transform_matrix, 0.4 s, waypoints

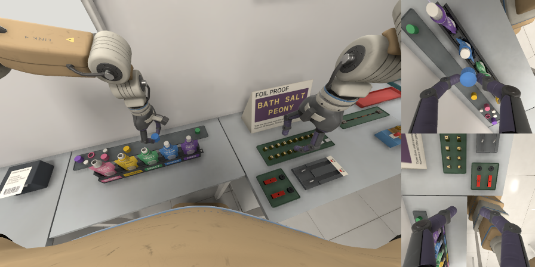R 308 -278 300, 0 0 -100, -96 -26 0, 41, tips 0 -29 146, 0 28 147. L 383 181 203, 0 0 -100, -96 29 0, 25, tips 0 21 146, 0 -21 146. Base. Head 0 55. Camera 89 -1 644, 57 0 -82, 0 -100 0
right matrix: 0.265 -0.964 -0.003 0.308 -0.964 -0.265 -0.004 -0.278 0.003 0.004 -1.000 0.300; gripper: 0.041; thumb: 0.000 -0.029 0.146; index: 0.000 0.028 0.147
left matrix: -0.291 -0.957 0.003 0.383 -0.957 0.291 -0.001 0.181 0.000 -0.003 -1.000 0.203; gripper: 0.025; thumb: 0.000 0.021 0.146; index: 0.000 -0.021 0.146
base: 0.000 0.000 0.000
head: 0.001 0.959

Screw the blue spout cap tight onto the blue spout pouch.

right matrix: 0.265 -0.964 -0.003 0.308 -0.964 -0.265 -0.004 -0.279 0.003 0.004 -1.000 0.300; index: 0.000 0.029 0.147
left matrix: -0.139 -0.990 -0.002 0.380 -0.990 0.139 -0.009 0.161 0.009 0.001 -1.000 0.206; gripper: 0.010; thumb: 0.000 0.016 0.144; index: 0.000 -0.012 0.143
head: 0.002 0.959
